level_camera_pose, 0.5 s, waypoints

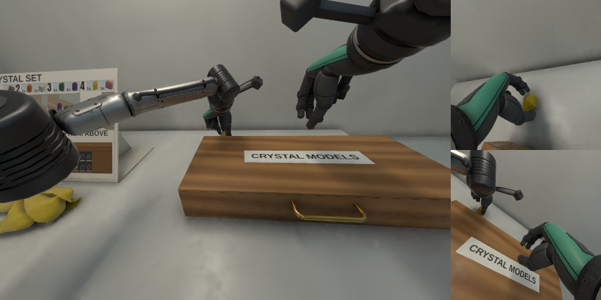R 161 103 291, 2 97 25, 8 -25 96, 20, tips 15 29 125, 24 64 125, 6 65 126, -10 40 66, -22 39 59. L -13 225 497, 11 98 13, 41 8 -91, 43, tips 15 -18 124, 24 -75 125, 6 -76 125, -10 -40 66, -21 -39 60. Base. Head 6 5. Camera 267, -2 51 86, 100 5 0
R540526323502597525508475596020t500500500i500500500m500500500r500500500l500500500 L497556374511598513541508409043t500500500i500500500m500500500r500500500l500500500 B500500500 E500500

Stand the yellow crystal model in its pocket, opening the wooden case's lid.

Rt500499500m500501500 L497558375512598513541508409032t500494500i500505500m500506500r500501500
